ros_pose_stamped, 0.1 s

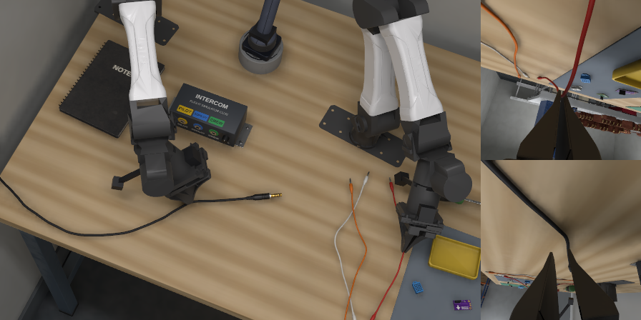R 406 56 40, -22 53 -82, -77 -61 -19, 18. L 281 483 59, 70 23 -67, -37 93 -6, 3. Camera 971 420 1492, -42 -19 -89, -50 86 5
right_pose: {position: {x: 0.4063, y: 0.0556, z: 0.0400}, orientation: {x: -0.871, y: 0.387, z: 0.220, w: 0.207}}
right_gripper: {position: 0.0181}
left_pose: {position: {x: 0.2807, y: 0.4831, z: 0.0588}, orientation: {x: -0.184, y: 0.895, z: 0.048, w: 0.404}}
left_gripper: {position: 0.0026}

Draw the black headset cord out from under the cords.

right_pose: {position: {x: 0.4028, y: 0.0650, z: 0.0584}, orientation: {x: -0.828, y: 0.476, z: 0.223, w: 0.197}}
left_pose: {position: {x: 0.2809, y: 0.4830, z: 0.0590}, orientation: {x: -0.183, y: 0.895, z: 0.049, w: 0.404}}
left_gripper: {position: 0.0009}
